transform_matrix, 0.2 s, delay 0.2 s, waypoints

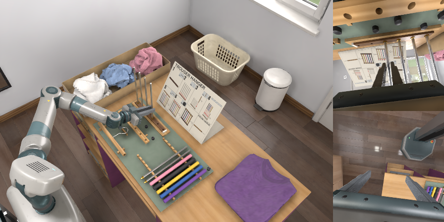R 332 -505 312, 0 0 -100, 0 100 0, 128. L 741 348 126, 94 0 -34, 0 100 0, 17. Base. Camera 143 -552 1442, 39 49 -78, 79 -62 0
right matrix: -1.000 0.000 -0.002 0.332 0.000 1.000 0.002 -0.505 0.002 0.002 -1.000 0.312; gripper: 0.128
left matrix: -0.344 0.002 0.939 0.741 -0.003 1.000 -0.003 0.348 -0.939 -0.003 -0.344 0.126; gripper: 0.017
base: 0.000 0.000 0.000

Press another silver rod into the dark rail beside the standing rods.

right matrix: -1.000 0.000 -0.001 0.332 0.000 1.000 0.001 -0.505 0.001 0.001 -1.000 0.312
left matrix: -0.452 0.001 0.892 0.687 -0.005 1.000 -0.003 0.328 -0.892 -0.006 -0.452 0.125
